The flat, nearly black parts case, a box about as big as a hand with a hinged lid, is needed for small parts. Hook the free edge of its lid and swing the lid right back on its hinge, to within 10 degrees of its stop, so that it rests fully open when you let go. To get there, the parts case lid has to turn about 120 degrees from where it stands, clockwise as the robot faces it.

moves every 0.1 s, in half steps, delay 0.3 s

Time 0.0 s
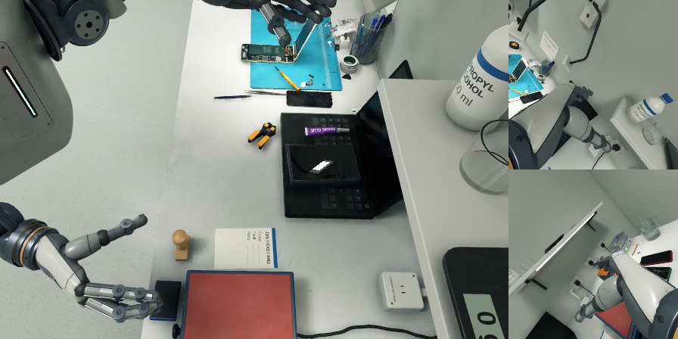C556 R468624297596506528528493404096t515488623i521606624m504606625r487607622l472604602e359661308 L520577362575534443443487419096t515512623i521394624m504394625r487393622l472396602e479572432

hold
L500502500
L500506500
R500498500e507512493 L500512500e500512500
Re514520489 L500516500e500520500
Re518524487 L500522500e498524501
Re520524487 L500526500e498526501
Re525528484 L500530500e500532500
Re529532482 L500534500e500536500
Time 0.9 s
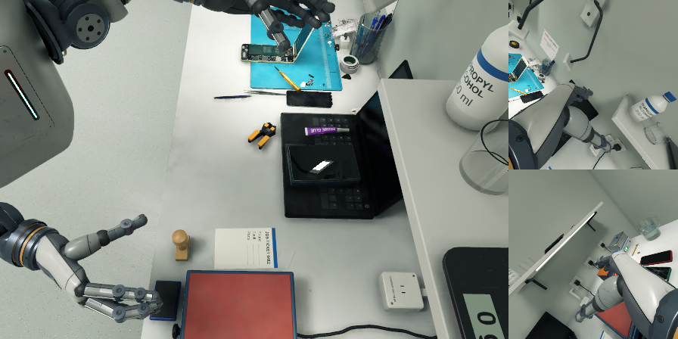C556 R468624297596507528528493404096t515488623i521606624m504606625r487607622l472604602e360663307 L520579362575534443443487419096t515512623i521394624m504394625r487393622l472396602e479574432

Re533534481 L500538500e500540500
Re536534482 L500540500e500540500
R501498497e539532480 L500542500e500542500
Re539530480 L500542500e500542500
Re540528482 L500542500e500542500
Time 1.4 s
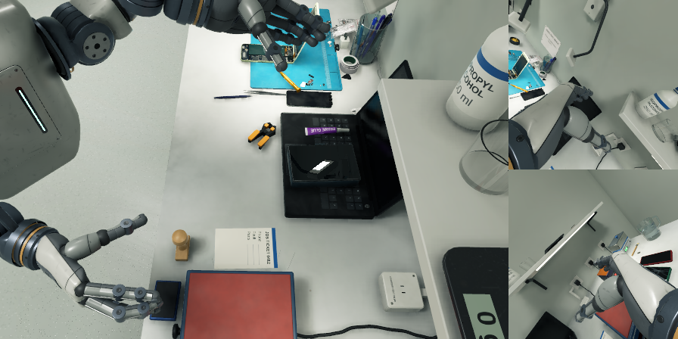C556 R468624297596507528529493404096t515488623i521606624m504606625r487607622l472604602e367671302 L520588362575534443443487419096t515512623i521394624m504394625r487393622l472396602e479583432

R500500500e541528483 L500544500e500542500
Re543526482 L500542500e500542500
Re543524482 L500538500e498540501
R500500500e541520483 L500536500e498538501
Re536516486 L500532500e500534500
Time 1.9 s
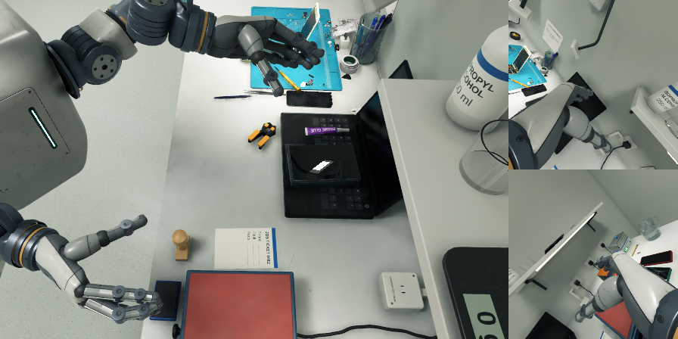C556 R468624297596506528529493404096t515488623i521606624m504606625r487607622l472604602e377679297 L520600362575534443444487419096t515512623i521394624m504394625r487393622l472396602e479594432

R500500500e530512491 L500526500e500528500
Re522510493 L500522500e500522500
R500502500e516506495 L500518500e500518500
Re511504495 L500514500e500512500
hold
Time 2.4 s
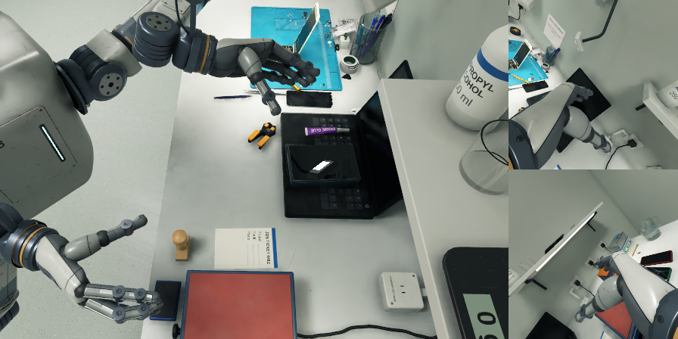C556 R468624297596506528529493404096t515488623i521606624m504606625r487607622l472604602e388684293 L520608362575534443443487419096t515512623i521394624m504394625r487393622l472396602e479604432

hold
hold
Lt500501499i500498499
Lt500508497i500491496m500495498r500498499
Lt499515492i500484491m500490494r500492495l499495497
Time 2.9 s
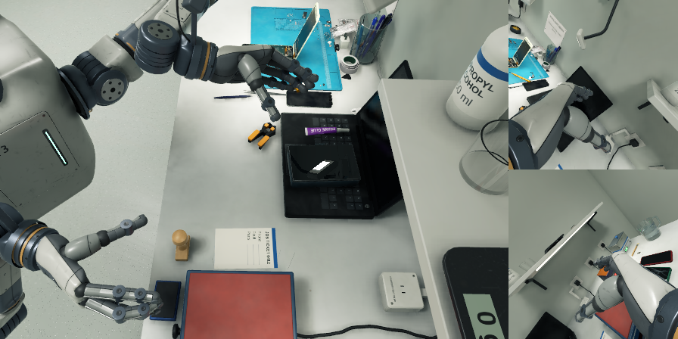C556 R468624297596506528529493404096t515488623i521606624m504606625r487607622l472604602e390685292 L520611362575534443443487419096t515512623i521394624m504394625r487393622l472396602e479607432

Lt501520487i500479485m500482487r500485490l499489492
Lt501516487i500484488m500482486r500483488l498483485
Lt500510491i500490490l499487488
Lm500494495r500492494
Li500498497m500497498r500494495l499496495
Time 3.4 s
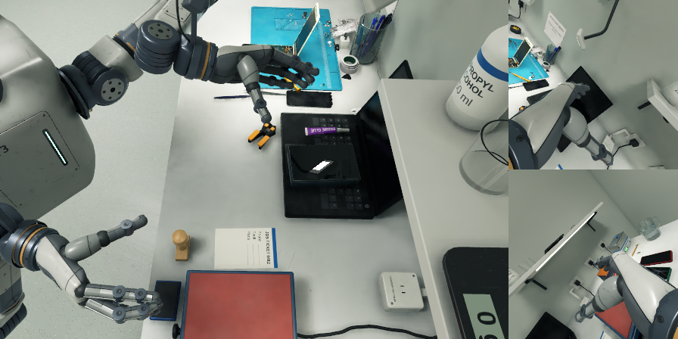C556 R468624297596506528529493404096t515488623i521606624m504606625r487607622l472604602e390685292 L520612362575534443443487419096t516529614i521377615m504379616r487382614l471387596e479607432

Lt500500499l499497496
hold
L502502499503502501500
L502504499507502503500
L503506498508504505500
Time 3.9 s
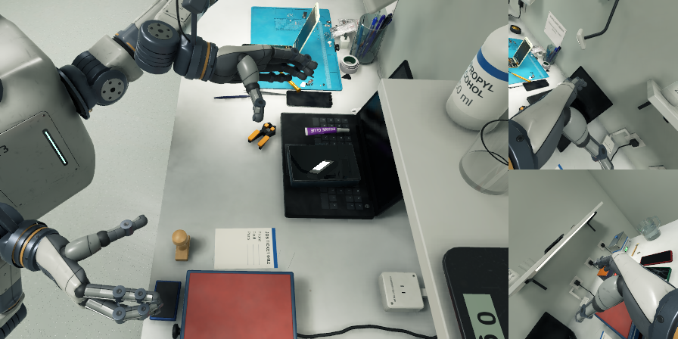C556 R468624297596506528529493404096t515488623i521606624m504606625r487607622l472604602e390685292 L520612362575534443444487419096t515537606i521370607m504370608r487369605l470377586e479607432

L505510497510506505500
L506514498516508506500
L505514497520510509500
L507516496521514510500e504514500
L510518496525516513500e507518500
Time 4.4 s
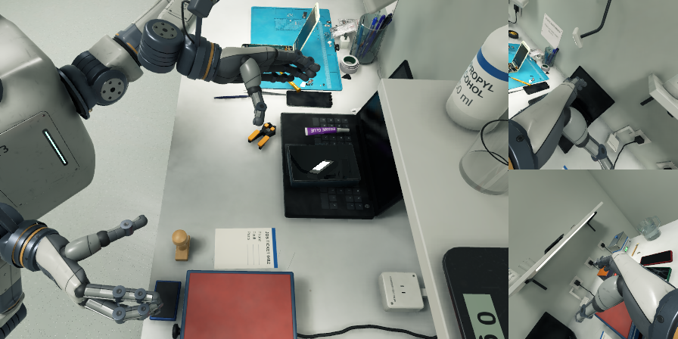C556 R468624297596506528529493404096t515488623i521606624m504606625r487607622l472604602e390685292 L521614361571541443441491420096t515536606i521370607m504369608r487369604l470377585e479607432

L510522496527518513500e507518500
L507524496529520512500e506516501
L507526496532522513500e506514501
L508528497533526515500e506518501
L509528499533530515500e504520502
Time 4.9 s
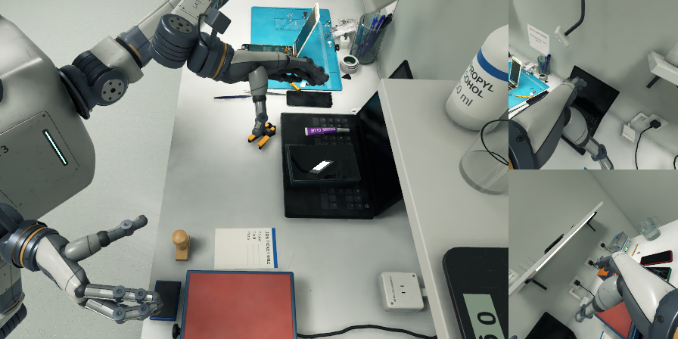C556 R468624297596506528529493404096t515488623i521606624m504606625r487607622l472604602e390685292 L522619360558560445430501428096t515536606i521370607m504369608r487369604l470377585e480611432

L507530500535532514500e505524504
L506530501535534514500
L507530503535538514500
L508530505535540514500
L508532505535542511500
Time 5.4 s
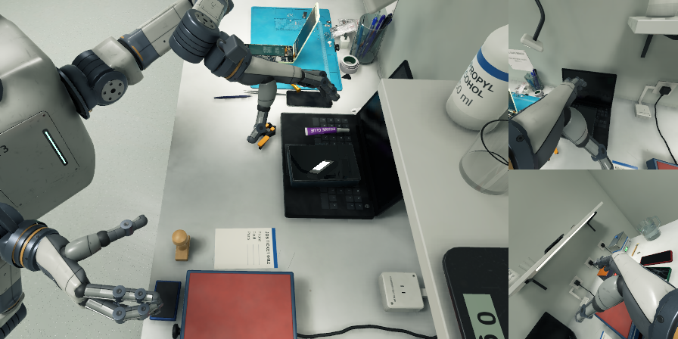C556 R468624297596506528529493404096t515488623i521606624m504606625r487607622l472604602e390685292 L523628360535582455413510452096t515536606i521370607m504369608r487369604l470377585e482616433

L506530506532546510500
L505530508531548509500
L509530511529550505500
L510528512527550505500
L511528514525550503500
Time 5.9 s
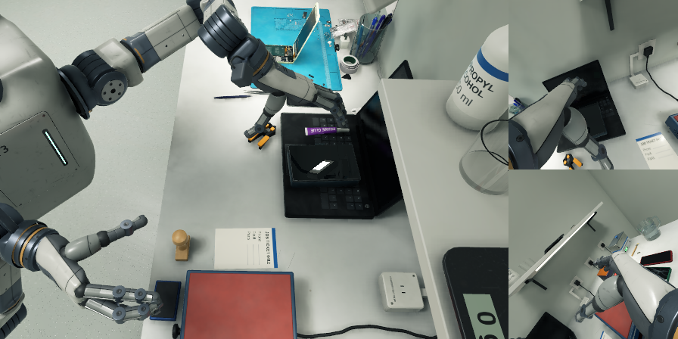C556 R468624297596506528529493404096t515488623i521606624m504606625r487607622l472604602e390685292 L524637362510596474401508493096t515536606i521370607m504369608r487369604l470377585e482621434

L511528514523552499500
L511528514521552499500
L512526516518550498500
L515526516516548495500e496520505
L518526517514548491500
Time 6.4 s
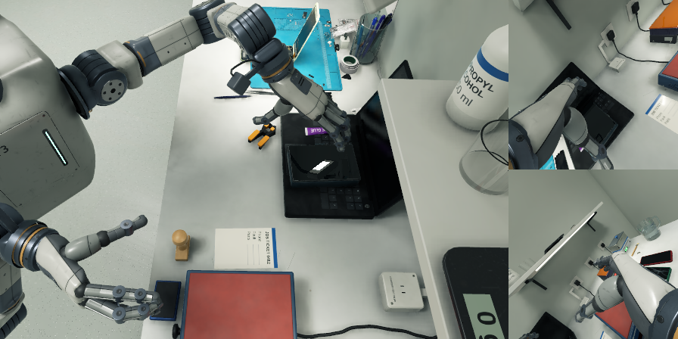C556 R468624297596506528529493404096t515488623i521606624m504606625r487607622l472604602e390685292 L527644366500600495409502541096t515536606i521370607m504369608r487369604l470377585e483629434

L518526517514548491500
L520522516511546488500
L520522516509542487500
L517522515509538487500
L517522515507538489500
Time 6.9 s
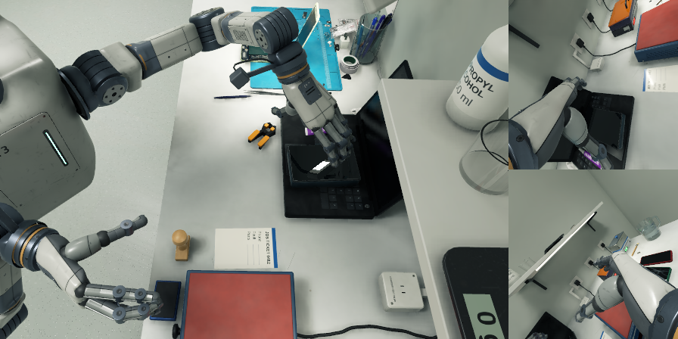C556 R468624297596506528529493404096t515488623i521606624m504606625r487607622l472604602e391685292 L531651371507600507436499577096t515536606i521370607m504369608r487369604l470377585e482635435

L519520514506534487500
L517520513505530485500
L515518512503528486500
L515516512504526488500e493508504
L514514510502522489500
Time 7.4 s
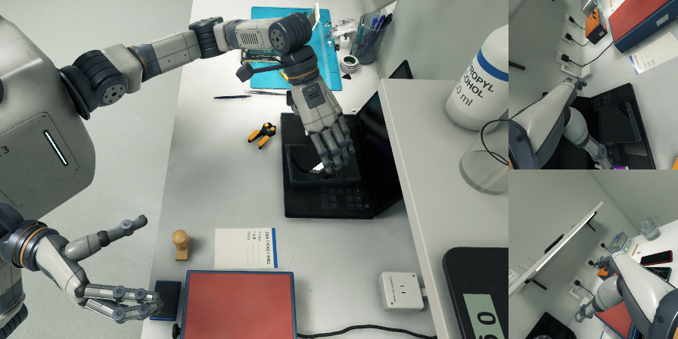C556 R468624297596506528529493404096t515488623i521606624m504606625r487607622l472604602e391685292 L537657375521597508465500594096t515536606i521370607m504369608r487369604l470377585e480641436

L513514509502520489500
L511512507501516490500
L509508506502512492500
L506506506501510494500
L505504504501506497500
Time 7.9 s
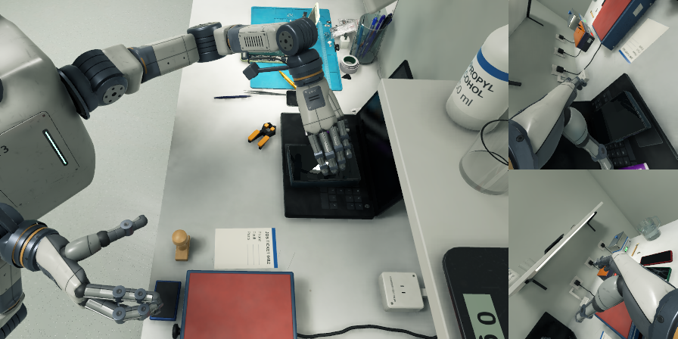C556 R468624297596506528529493404096t515488623i521606624m504606625r487607622l472604602e390685292 L541661378533594504486500599096t515536606i521370607m504369608r487369604l470377585e479645436

L504504502501504497500
hold
hold
L496534500500502500500t500497503i500503503m500504503r500504503l502504504
L491566501500506500500t500490509i500511509m500512509r500512510l502505506e480536506
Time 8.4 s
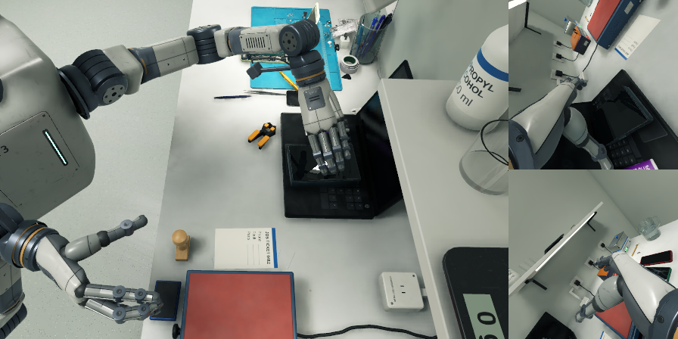C556 R468624297596506528529493404096t515488623i521606624m504606625r487607622l472604602e390685292 L542662379537593503493500600096t515536606i521370607m504369608r487369604l470377585e479646436

L493574500t500493507i500501501m500501500r500506505l501502502
L496562500500502500500t500490506i500505502m500502500r500504504l500501501
L498550501t500499501i500504504m500504504r500503503l500503502
L498536501i500503503m500503504r500504503
L500526500t500501500i500503503m500504504
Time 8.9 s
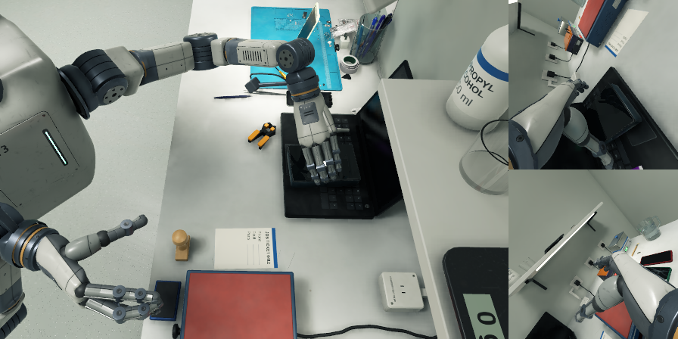C556 R468624297596506528529493404096t515488623i521606624m504606625r487607622l472604602e390685292 L541675379538593502496500600096t515529614i521376611m504375612r487377611l471381591e475652437

L500518500t500499501m500503502
L500510500t500498501i500503502m500502501
Lt500487505i500509504m500505501
Lt500498501i500502501m500501501
L500500500t500502499i500498499m500499500l501501502
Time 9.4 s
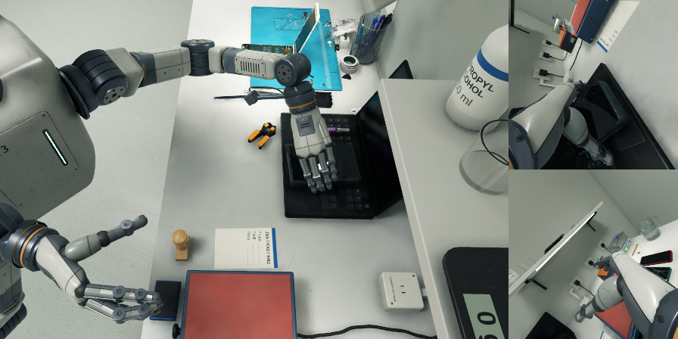C556 R468624297596506528529493404096t515488623i521606624m504606625r487607622l472604602e390685292 L541683379537593501496500600096t515526616i521381616m504381617r487380614l471385593e473657437

Lt500504499i500502502m500503503r500506504l500502502
Lt500491505i500510506m500511507r500512507l500509508
Lt500489506i500511507m500512507r500513506l500511508
Lt500490505i500506504m500512504r500512504l500510507
Lt500492503i500497498m500512501r500510501l501512506
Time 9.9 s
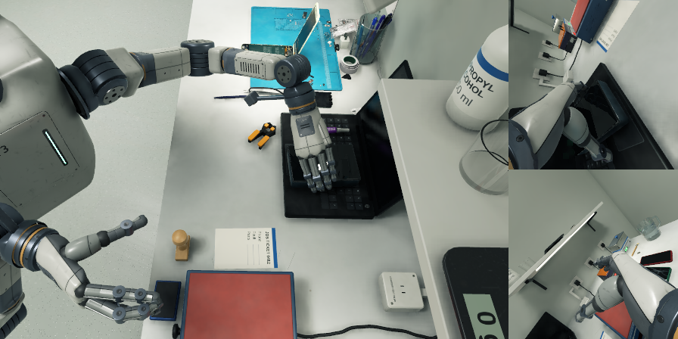C556 R468624297596506528529493404096t515488623i521606624m504606625r487607622l472604602e390685292 L541683379537593501496500600096t515523617i521386619m504384620r487384616l472386595e473657437

Lt500499500m500512500r500513500l500510505
Lt501494502i500506502m500501500r500501500l500501500
Lt500478505i500516505m500502501r500501501
Lt500462505i500520506m500505501r500499500
Lt500457504i500520505m500508500r500505501
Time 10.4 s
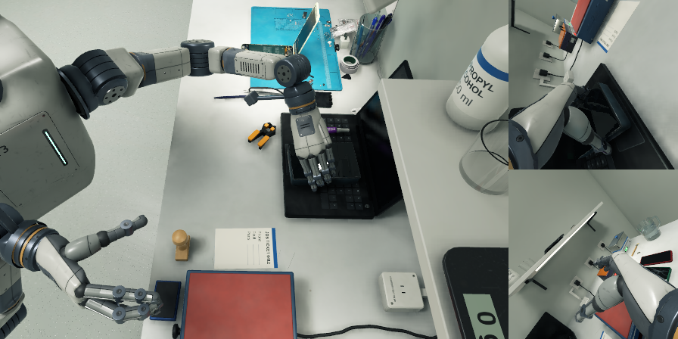C556 R468624297596506528529493404096t515488623i521606624m504606625r487607622l472604602e390685292 L541683379537593501496500600096t515515622i521390622m504401625r487401621l473406608e473657437

Ll499496498
Lr500507501
Lm501510501
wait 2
Rt500499500i500502500
Rt500493497i500508496m500504498r500502499
Rt499485492i500516491m500512493r500509495l500505497
Rt500481488i500518488m500519487r500513492l499509494
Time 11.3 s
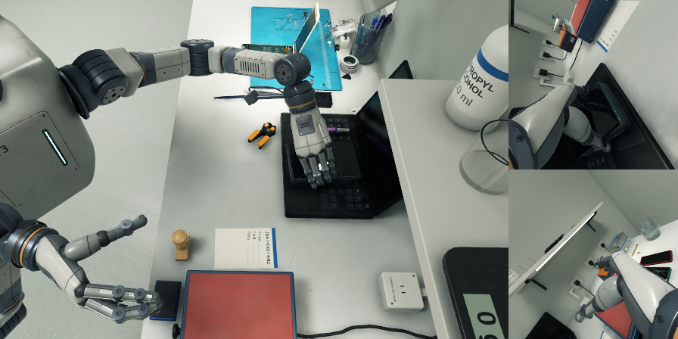C556 R468624297596506528529493404096t515488623i521606624m504606625r487607622l472604602e390685292 L541682379538593502496500600096t515511623i520394624m504399626r487399621l473405607e473657437

Rt499484488i500518486m500518486r500520486l498516486
Rt499490491i500511490m500512490r500514489l498516485
Rt501496495i500506494r500509492
Rt501498497r500504496
Rl499503497
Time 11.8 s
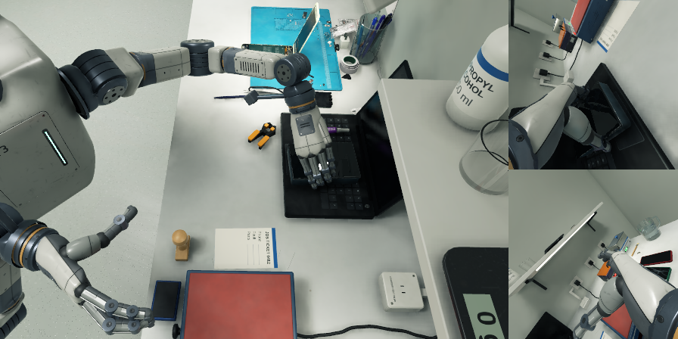C556 R468624297596506528529493404096t514467610i521626611m504627611r487625610l471616593e390685292 L541682379538593502496500600096t515511623i520394624m504399626r487399621l473405607e473657437

R503502501493496500500t500508507i500493505m500489509r500489509l502495505e483498485 L489488493
R505506504481488496500t500511509i500494505l501496505 L470458486
R506510506472482494500t500510508i500494505m500495505r500495504l502493507e444496464 L448444478500502500500t499462503i501517504m500510500r501508501
R505510508468480494500t500501501i500495504m500497502r500497502l501497503 L428456472500506500500
R506508510468478494500i500495504l501497503 L416476468500510500500
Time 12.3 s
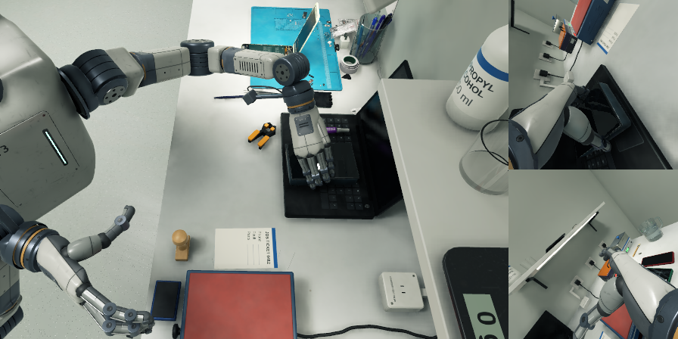C556 R469624298595507530531489406096t515468610i521626610m504624613r487625610l471621588e389685291 L539681378537593502496500600096t515510623i520394624m504399626r487399621l473404607e473657437

R506508510471478495500t500499499 L413488467500510500500
R505508508470480493500t500502501 L412496466500510500500
R505510508470480493500t500500501i500498501 L412502466499510503500
R505510508470480493500t500504502i500497502m500498501 L412512466499512503500e478514507
R508508509470480493500t500501501i500500499m500500501 L415524466500512500500
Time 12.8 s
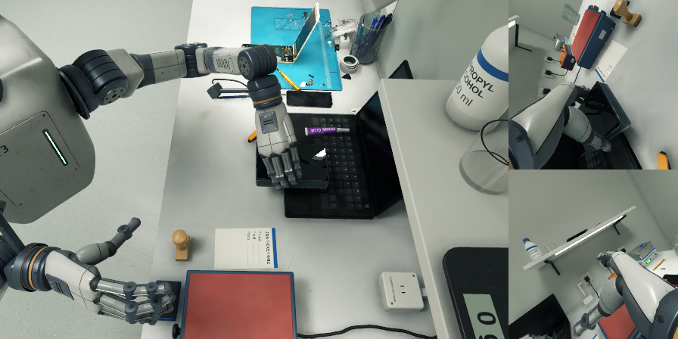C556 R470627301588513545547461420096t515473614i521619616m504619617r487619614l472616593e375682282 L519672371538592499503500600096t515511623i521394624m504399625r488399621l473404607e469660438

R506508510469480496500t500501500i500501499 L424536470500510500500
R506508510469480496500m500501500 L440548476
R504506507478484495500 L465540486
R503502501489492498500 L488518496
hold
